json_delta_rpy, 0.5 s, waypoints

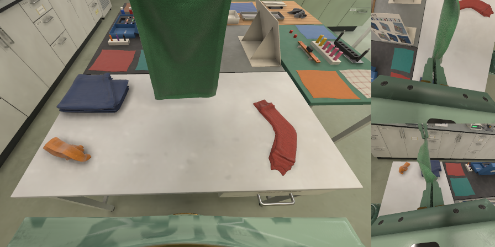R 631 -114 1352, 15 87 -48, 95 1 31, 3. L 625 144 1350, 27 -45 -85, -95 0 -30, 4. Base. Head 0 55. Camera 121 0 1415, 57 0 -82, 0 -100 0

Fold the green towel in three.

{"right": {"position": {"x": 0.1, "y": 0.1, "z": -0.2}, "rotation": {"roll": 0.0, "pitch": -0.1, "yaw": 0.0}, "grip": 0.00}, "left": {"position": {"x": 0.1, "y": 0.2, "z": -0.1}, "rotation": {"roll": 0.0, "pitch": -0.1, "yaw": 0.0}, "grip": 0.00}, "base": {"forward": 0.0, "left": -0.1, "turn_left": 0.0}, "head": {"pan": 0.0, "tilt": -0.2}}
